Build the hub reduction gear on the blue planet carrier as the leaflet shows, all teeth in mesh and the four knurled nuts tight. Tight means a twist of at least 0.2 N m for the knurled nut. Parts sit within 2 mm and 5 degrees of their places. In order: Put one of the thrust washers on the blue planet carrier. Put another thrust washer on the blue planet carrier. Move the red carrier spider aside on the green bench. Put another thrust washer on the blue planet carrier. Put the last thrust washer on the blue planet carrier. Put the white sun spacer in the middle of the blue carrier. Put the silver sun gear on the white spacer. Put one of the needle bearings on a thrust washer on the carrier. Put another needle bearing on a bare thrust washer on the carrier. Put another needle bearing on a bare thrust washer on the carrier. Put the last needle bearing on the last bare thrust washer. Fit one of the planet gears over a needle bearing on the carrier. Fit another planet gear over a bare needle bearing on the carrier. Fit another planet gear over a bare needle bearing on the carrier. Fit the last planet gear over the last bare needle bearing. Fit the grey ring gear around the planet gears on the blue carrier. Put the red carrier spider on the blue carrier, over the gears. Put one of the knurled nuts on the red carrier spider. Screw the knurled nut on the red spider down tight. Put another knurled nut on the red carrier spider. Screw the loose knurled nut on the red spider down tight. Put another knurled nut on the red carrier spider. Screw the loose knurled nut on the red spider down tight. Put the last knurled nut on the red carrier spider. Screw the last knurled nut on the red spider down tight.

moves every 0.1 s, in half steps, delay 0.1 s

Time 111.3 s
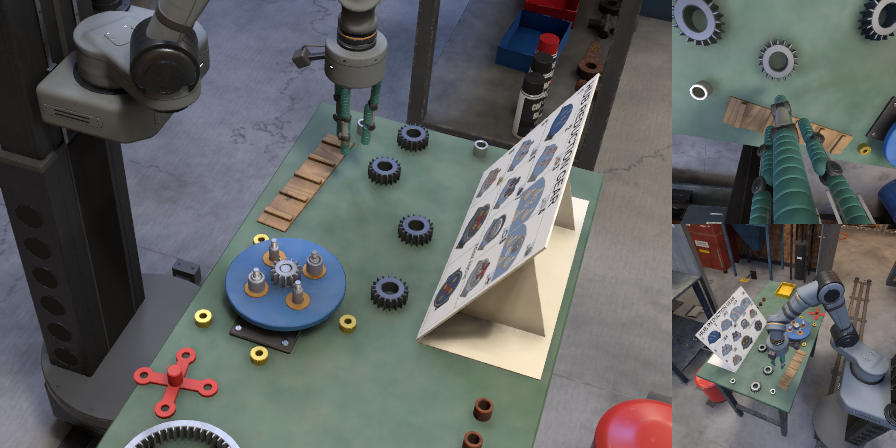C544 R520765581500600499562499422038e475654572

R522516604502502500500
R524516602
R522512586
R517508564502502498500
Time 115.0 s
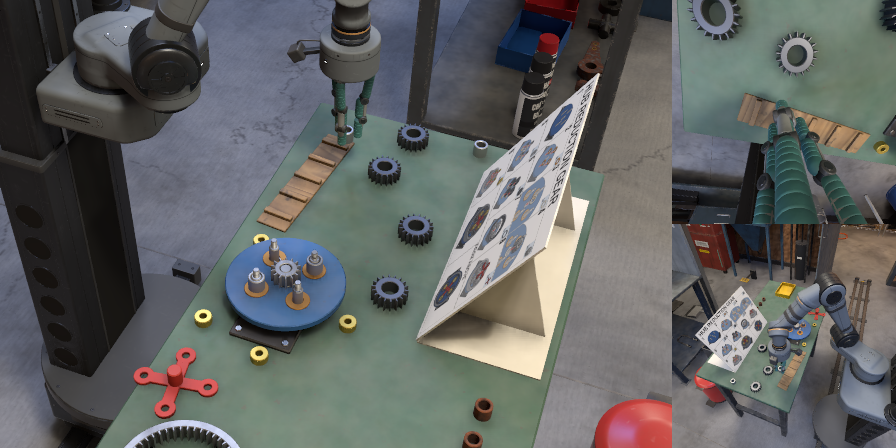C544 R516766580501600501561500421024e473653572

R460486409
R460486409
R462486411
R462486409
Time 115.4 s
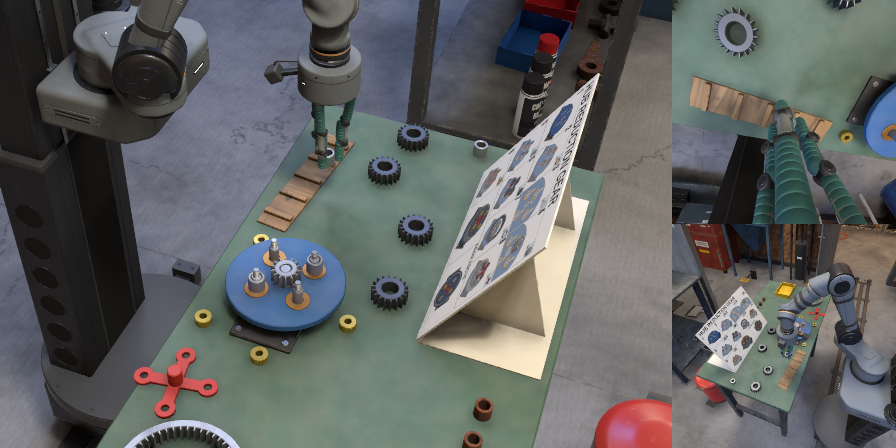C544 R507762560501600501561500421024e463650561

R464486409
R464488409
R464488407
R464488405
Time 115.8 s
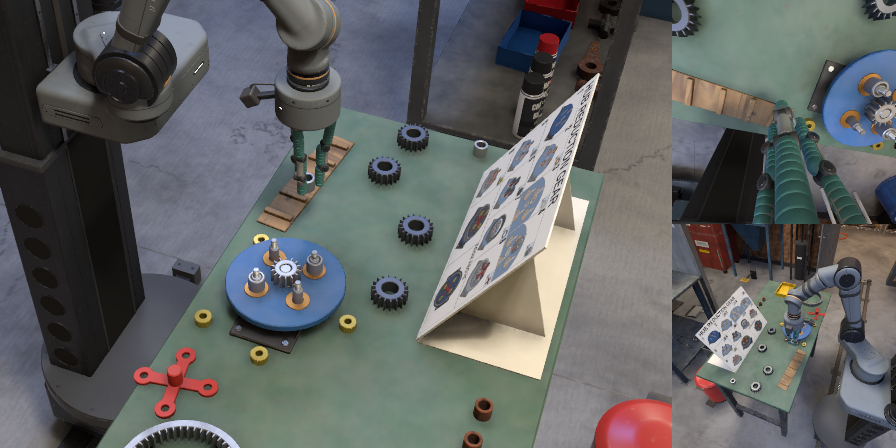C544 R499760540500600501561500421024e455650553

R464490403
R466492407
R470498419
R475506438
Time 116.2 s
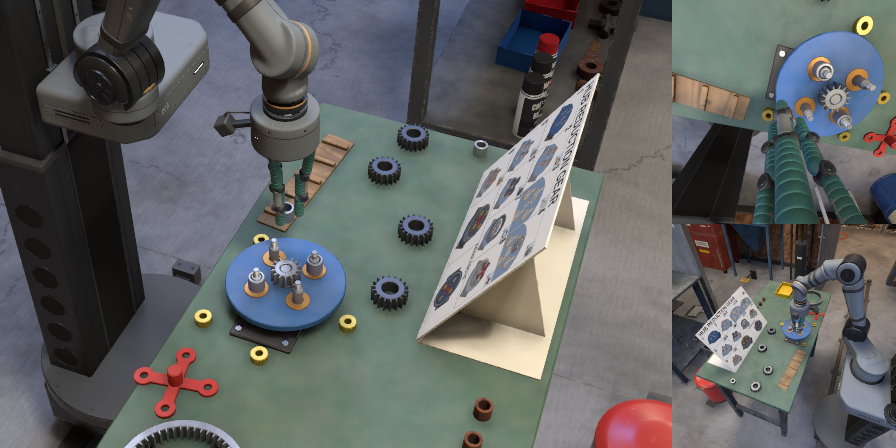C544 R491758518500600501561501421024e449651542

R483508462
R492504484
hold
hold
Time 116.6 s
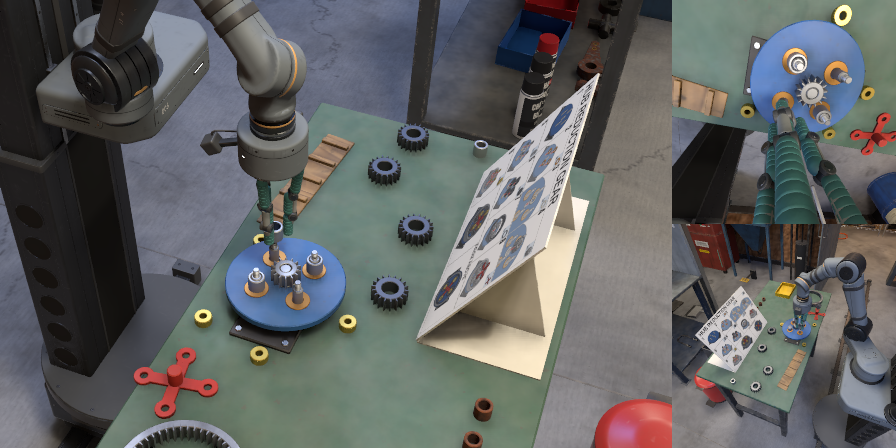C544 R489759512500600500561500421024e448652540

hold
hold
R498500498
R498504496
R498514496
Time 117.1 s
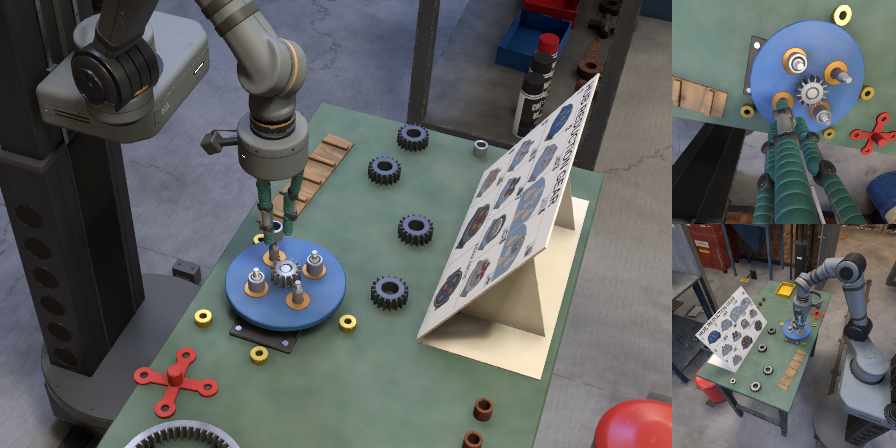C544 R488759512500600500561500421024e448652540

R498526498
R500536500
R500540498
R500534498
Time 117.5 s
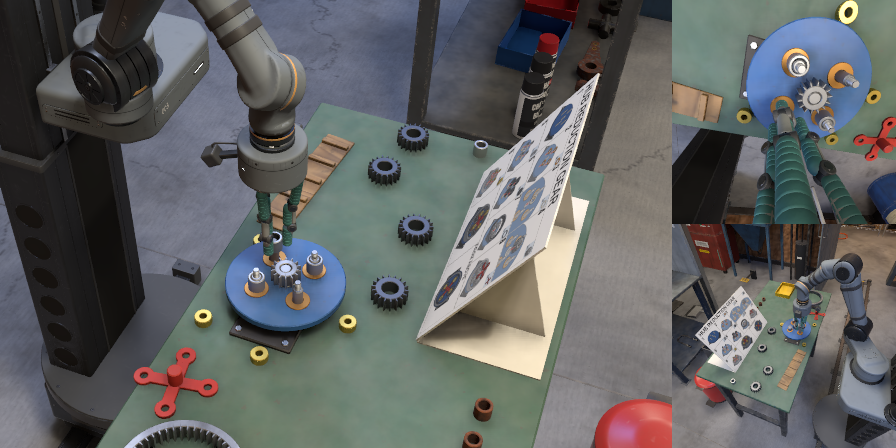C544 R488765512500600500561500421024e451653538

R500526498
hold
R500504498
R500500498
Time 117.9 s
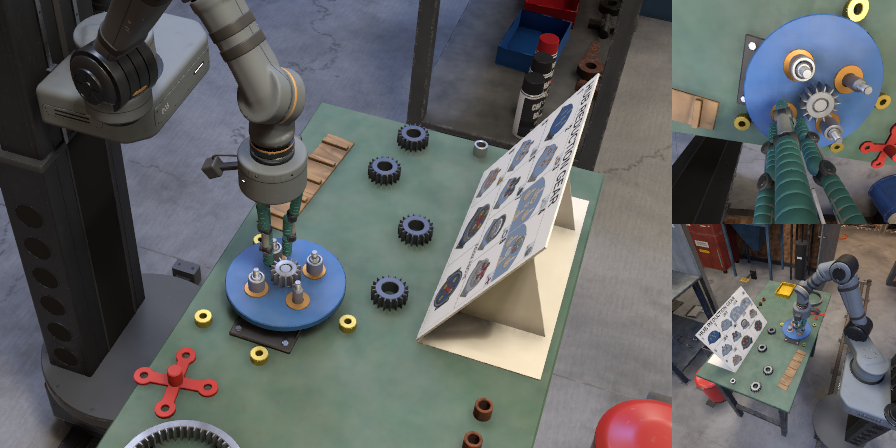C544 R488770512500600500561500421024e453655536

hold
R500500498500500500514
R500500498500500500507
hold
hold
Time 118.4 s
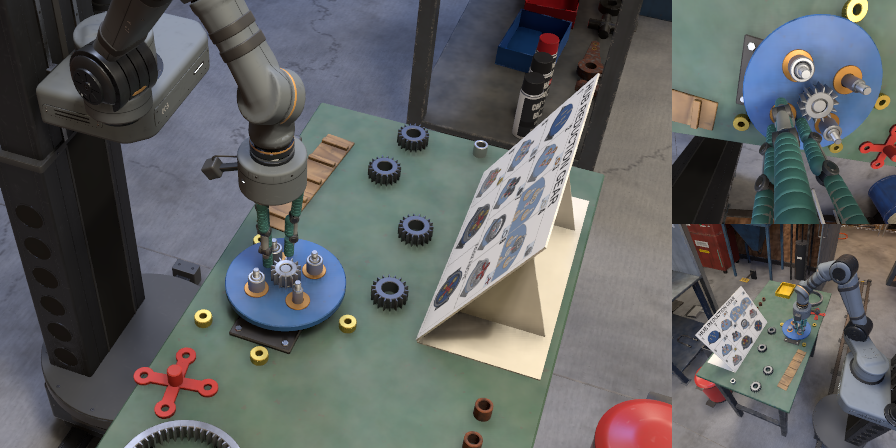C544 R488770512500600500561500421032e453655536

R500496500
R500476500
R502452502
R506426508500504500500
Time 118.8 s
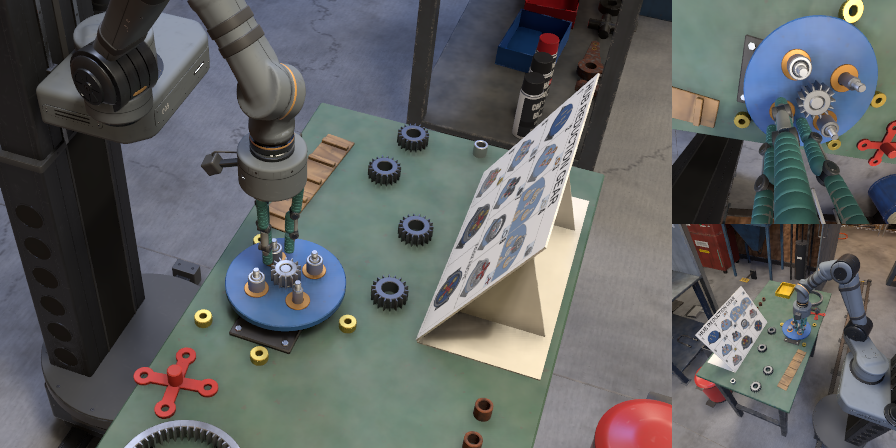C544 R488765512500600500561500421031e451653538

R518416516500512500506
R543446537500518502500
R567486557500524502500e538504521
R583510568500526502500
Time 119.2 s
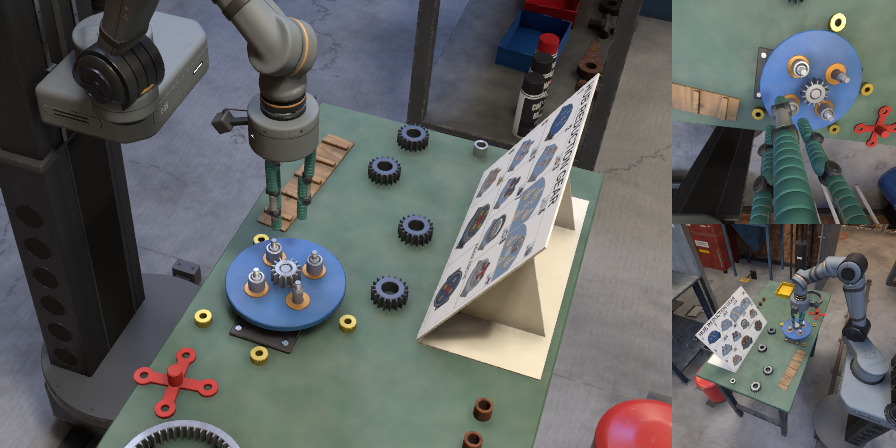C544 R494753517500600500553500415038e449650543

R583516568500526500500
R579516566502524498500
R579516568502524498500
R579516570500524500500
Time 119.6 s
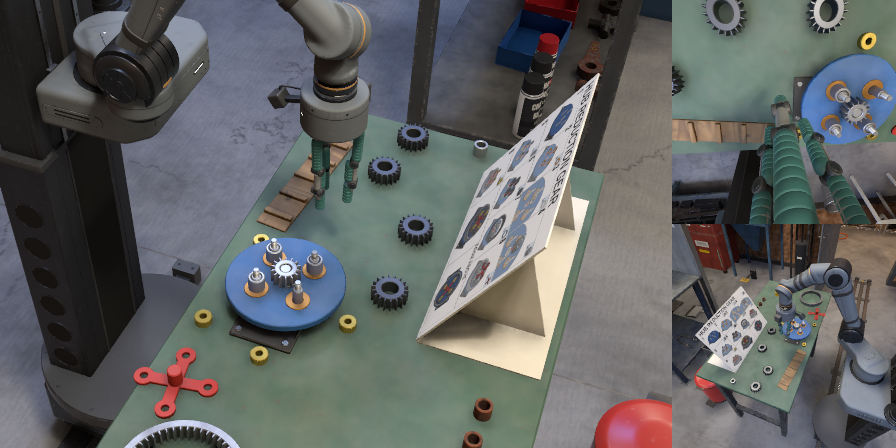C544 R512756532500600500535500407037e462653548

R579518572500524500500
R581518572500524498500
R579516568500524498500
R579516566500524498500
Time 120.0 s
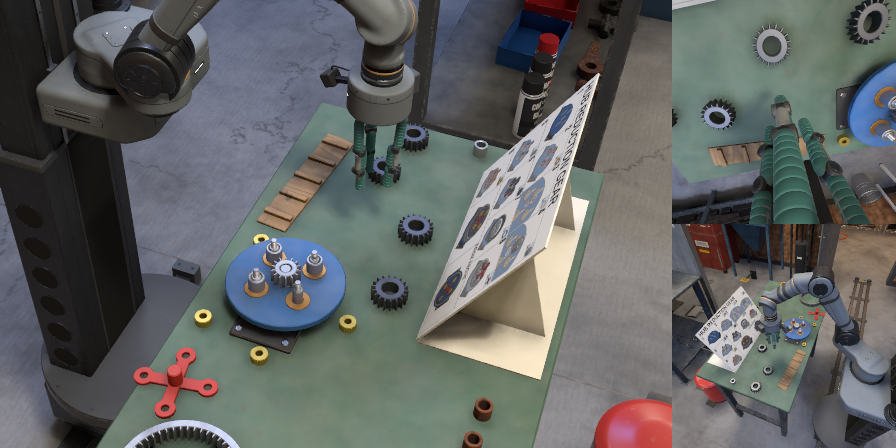C544 R529760548499600500518500402037e477657555

R579516568500526498500
R579516570500526498500
R577514567500524498500
R579512570500524498500
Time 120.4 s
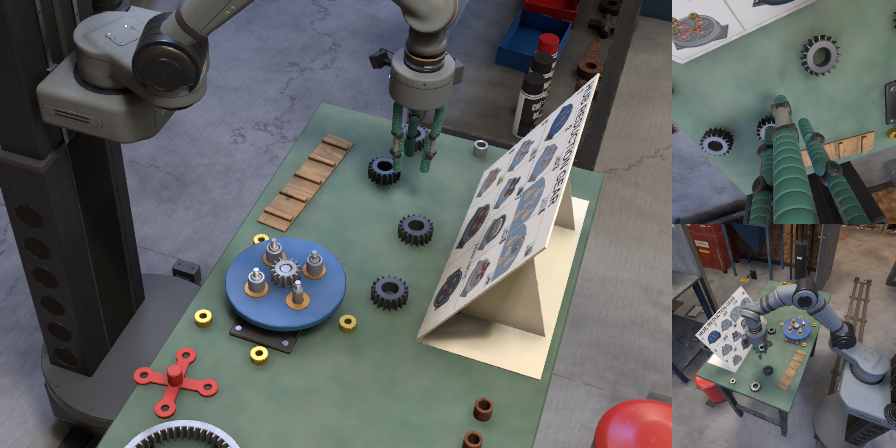C544 R548764564499600500496500400037e495665566

R581514572500524498500
R579514574498524498500
R577514573498524498500
R579516572500524496500
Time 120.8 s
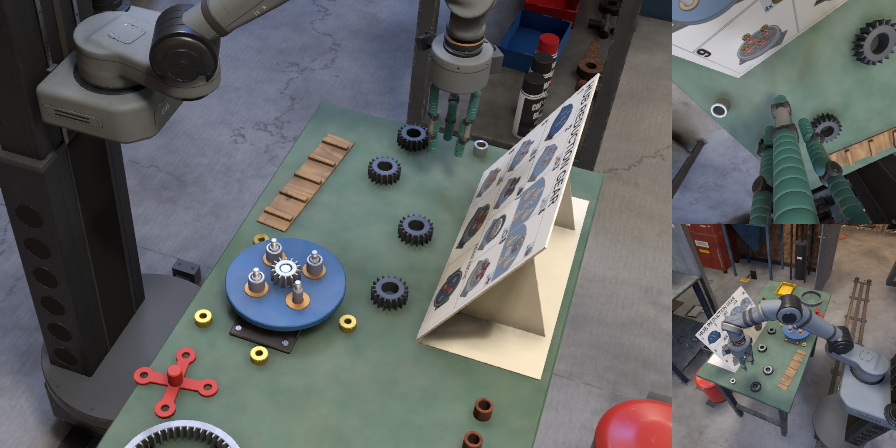C544 R565766580499600500477499403037e510675578

R577518567500524496500
R565514555500520498500
R549510541500514498500
R526504518
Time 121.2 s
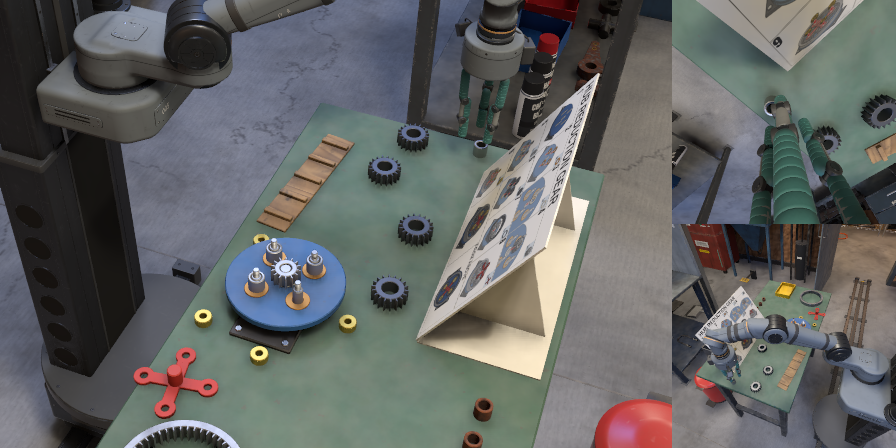C544 R578770593499600500463500407037e521688588

R508500504500502498500
R502498498
hold
hold
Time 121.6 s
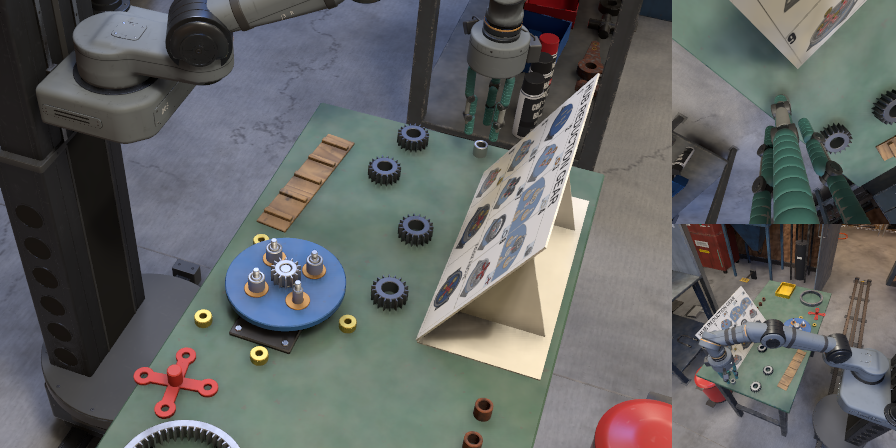C544 R579770593500600500462500408038e521690589

R502512498
R500526494
R500540496500500498500
R502542498
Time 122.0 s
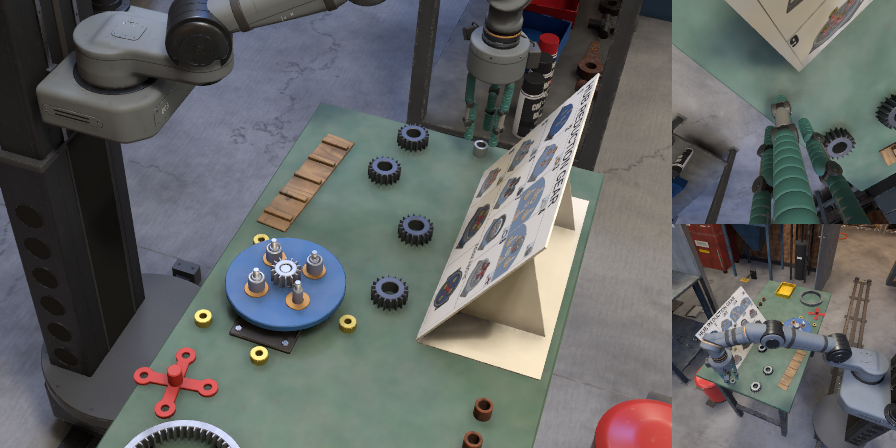C544 R580774593500600500462500408037e522691589

R500536500
R500526500
R500514500
hold
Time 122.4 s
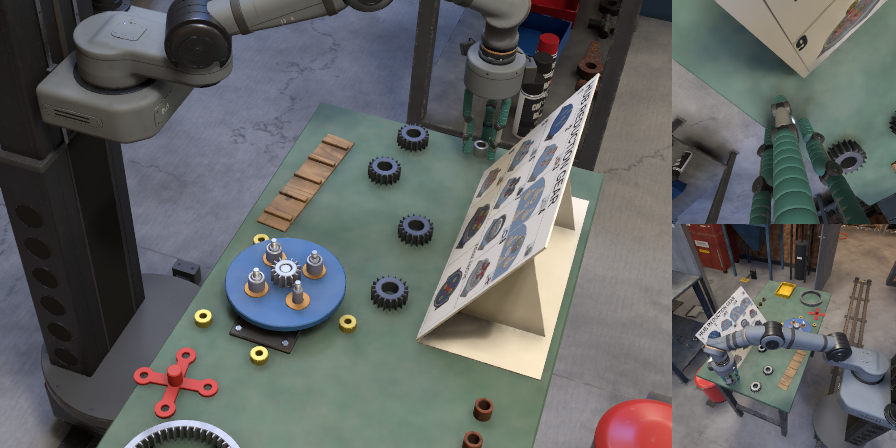C544 R580781593500600500462500408037e522693588

hold
R500498500500500500481
hold
hold
hold
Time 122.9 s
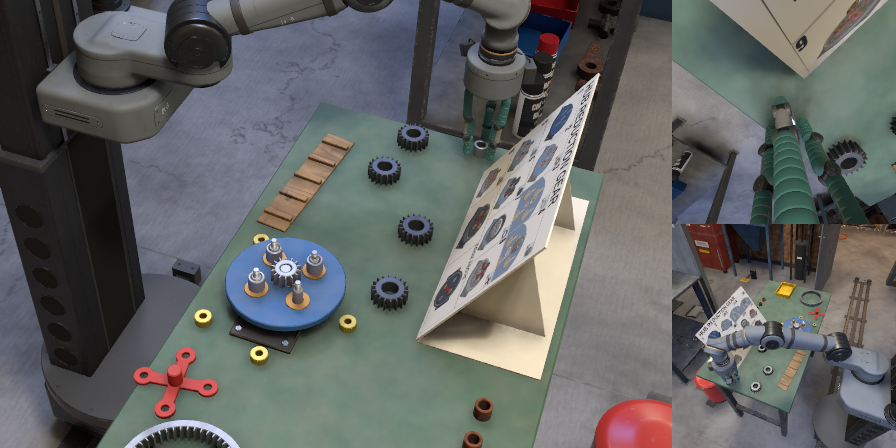C544 R580781593500600500462500408031e522693588

hold
hold
R500496500
R498478498
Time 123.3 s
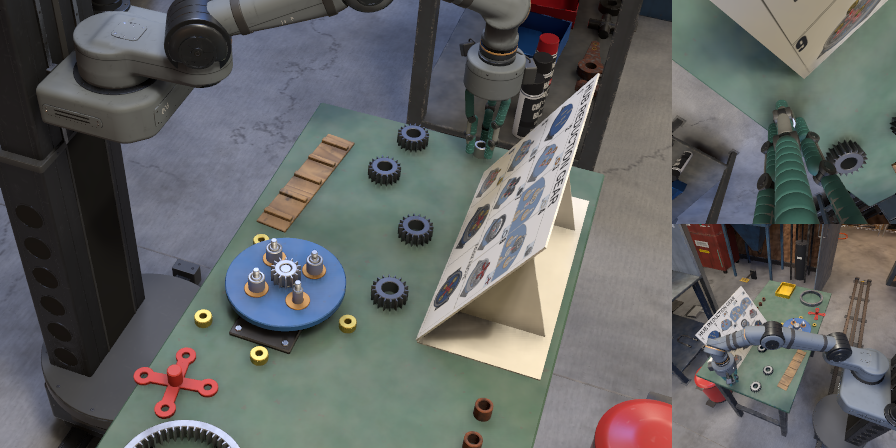C544 R580781593500600500462500408024e522693588

R492458492
R473450467
R451452441
R437460423e447440437
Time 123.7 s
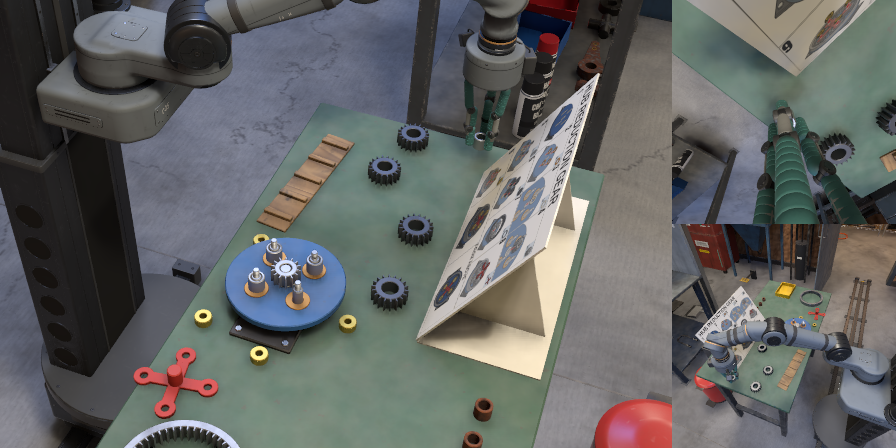C544 R577773590501600500462500407024e519687586

R434470417
R434482417
R436488419500500504500
R436488421
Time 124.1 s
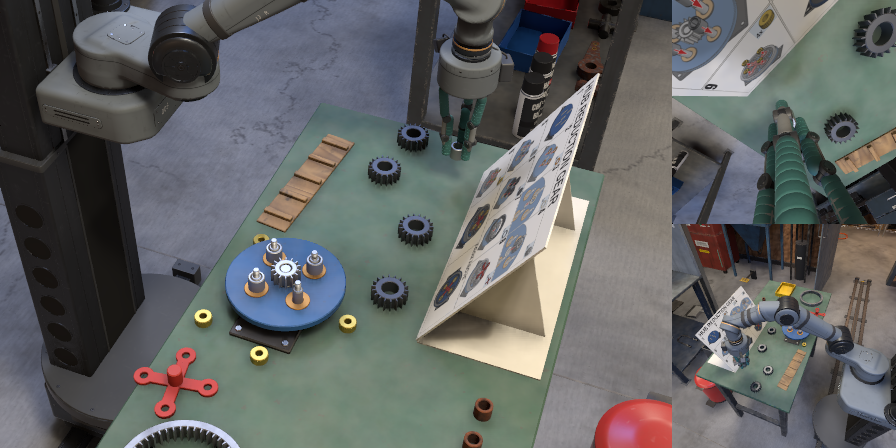C544 R564767572502600500462501408024e507674572

R434488421
R434488419
R434488417
R436490419
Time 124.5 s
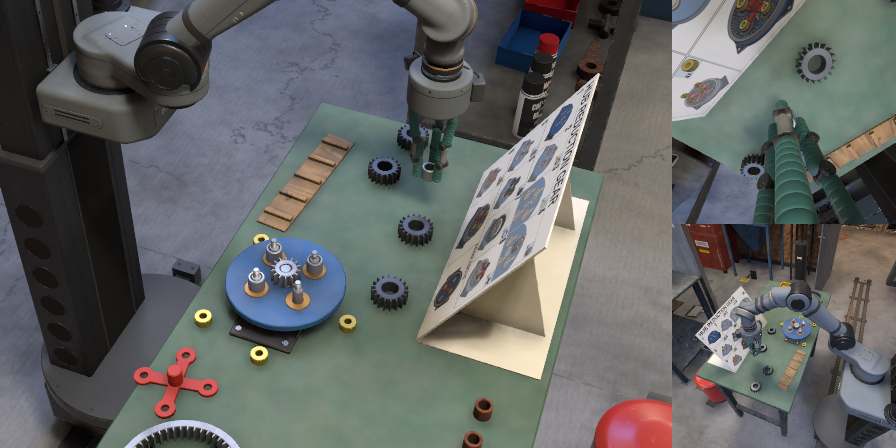C544 R550764555501600500462500407024e496666561

R434490419
R434490419
R432490417
R432490419
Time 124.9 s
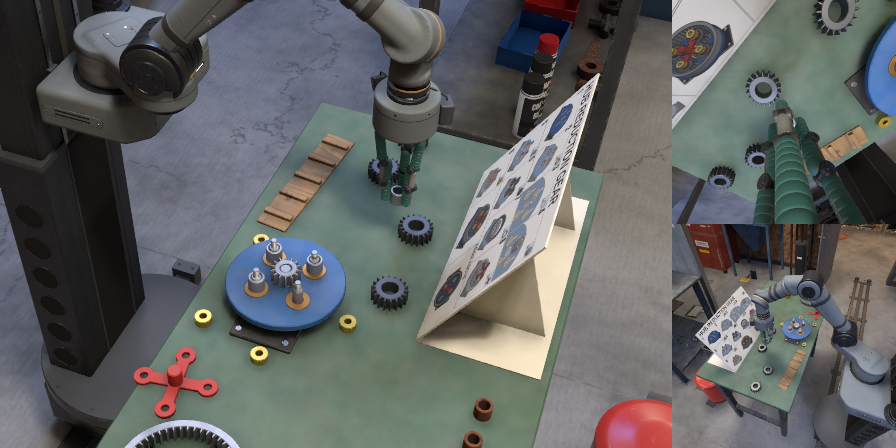C544 R536762537501600500462500407024e484661551

R430488419
R432486419
R432484419
R436488419
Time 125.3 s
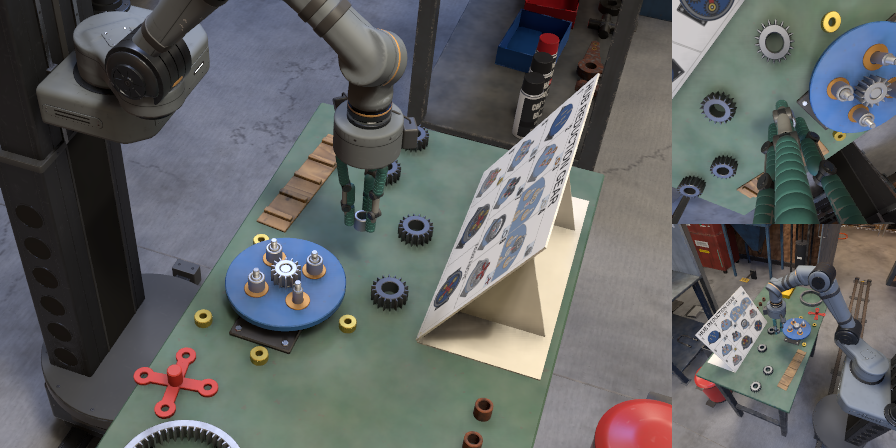C544 R521759519501600500462500407024e473658542

R440490417
R438492417
R436496419
R445504433
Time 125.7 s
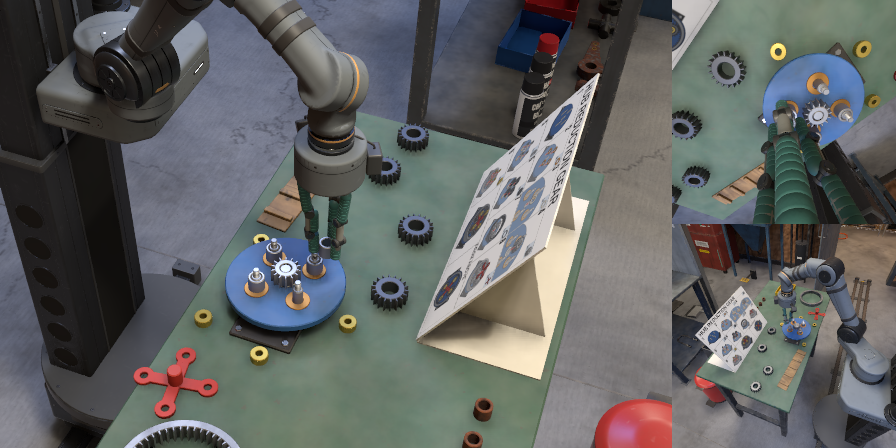C544 R505757499500600500462500407024e463658531

R461508451
R481508474
hold
hold
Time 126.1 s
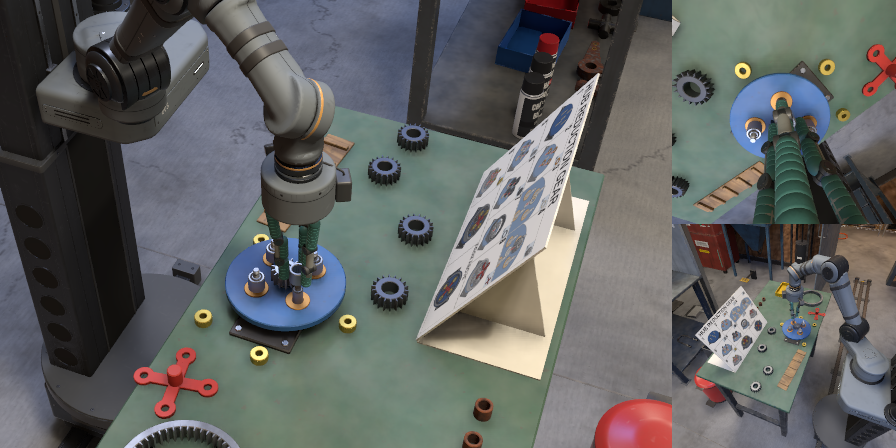C544 R498758490500600500462500408024e460660527

hold
hold
R502500504
R502504508
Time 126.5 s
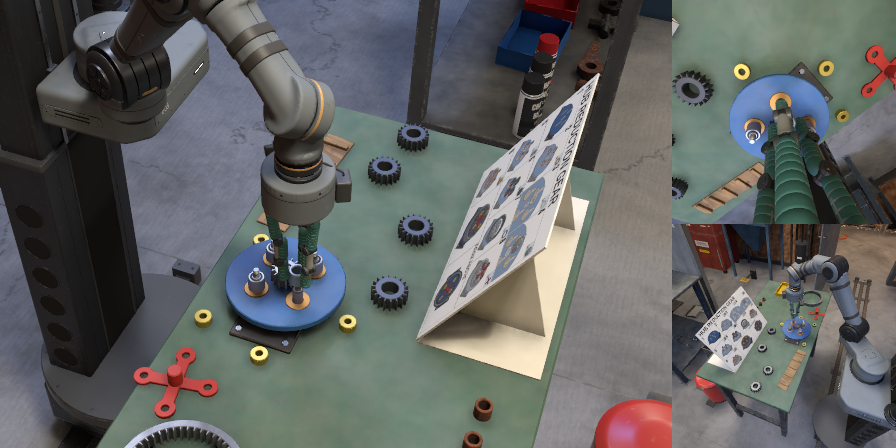C544 R498758490500600500462500407024e460659527

R504516506
R504528502
R502538500
R500540500
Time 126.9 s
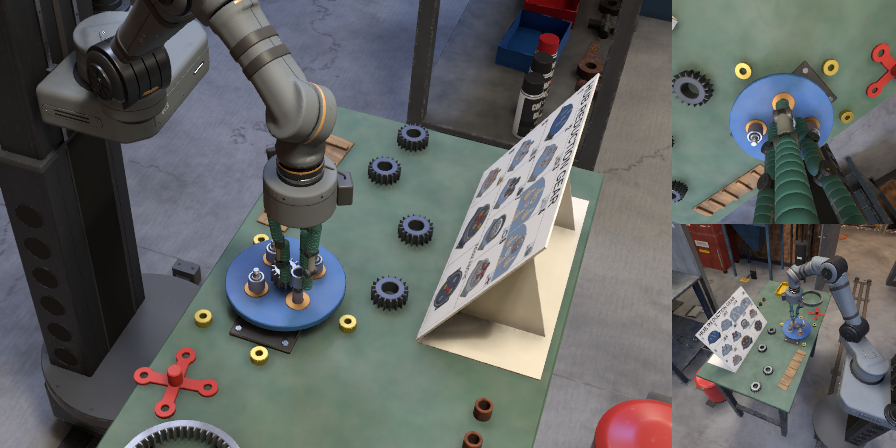C544 R499763491500600500462500407024e462661526

R498536500
R502530502
R502516502
hold
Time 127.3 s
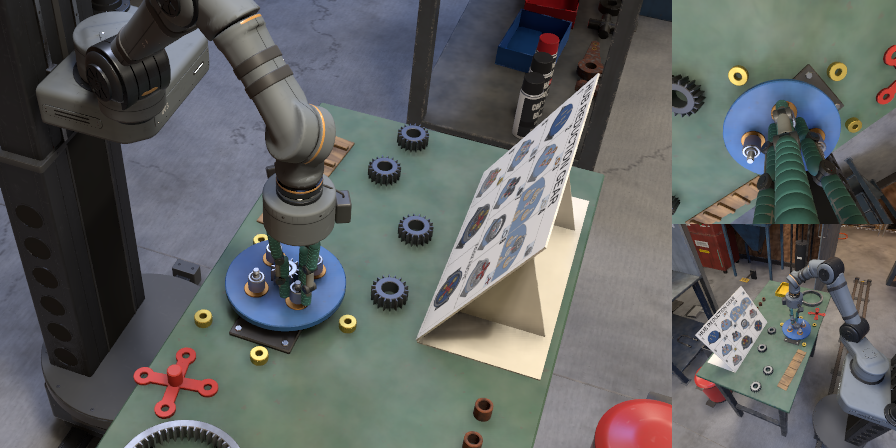C544 R498769490500600500462500408024e463663525

hold
R502500502500500500514
R502500502500500500507
hold
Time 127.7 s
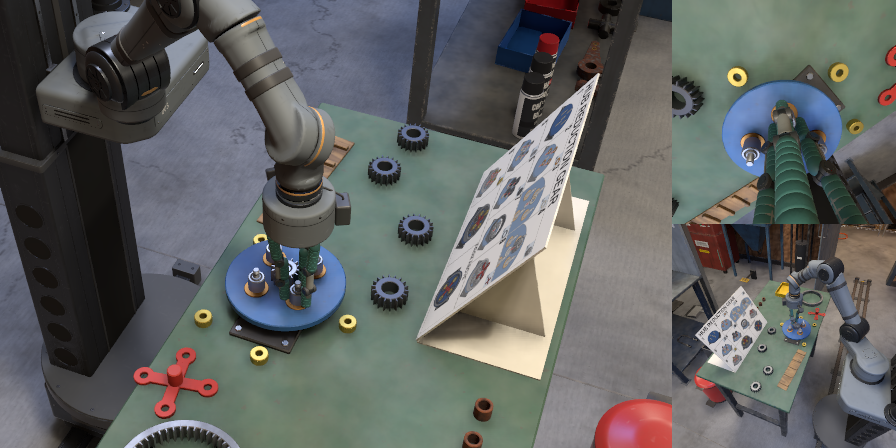C544 R498770490500600500462500408024e463663525

hold
R500488500
R500468500
R506444502500504500500
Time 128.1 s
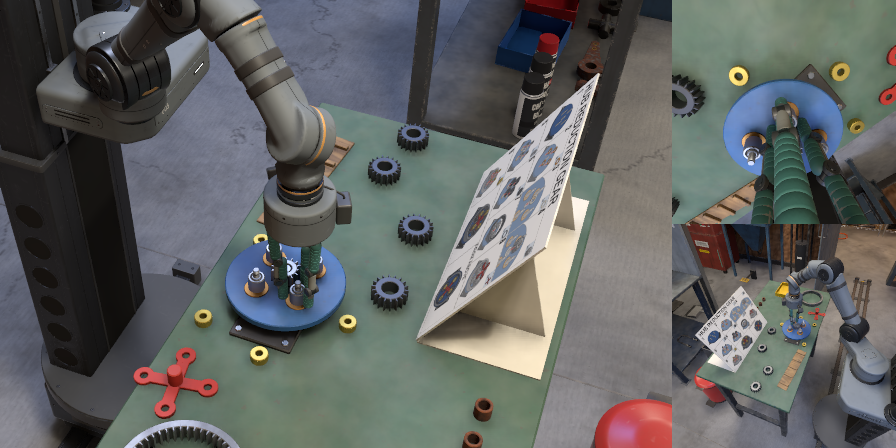C544 R499768491500600500462500408032e463662526

R516426504500510500500e488486518
R538442511500520500538
R566486519502530500500
R588524526502536500500
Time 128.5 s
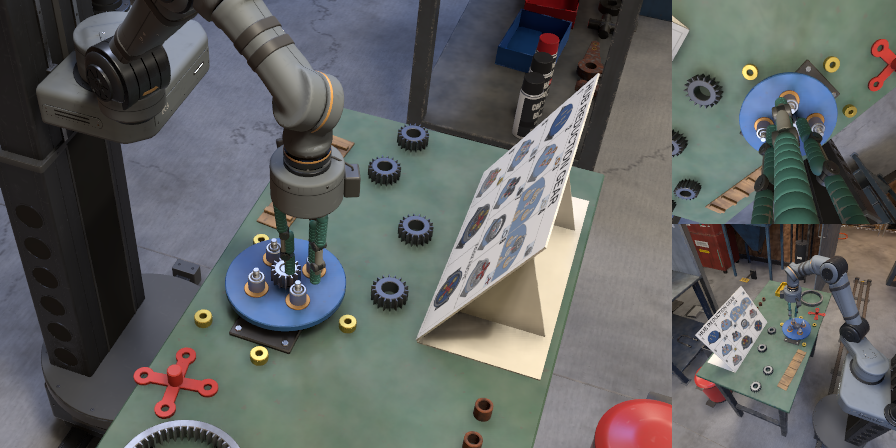C544 R504756492501600500452500412033e465661529

R591542530500536502500
R583544528498536500500
R581542528498538498500
R574536523500534498500
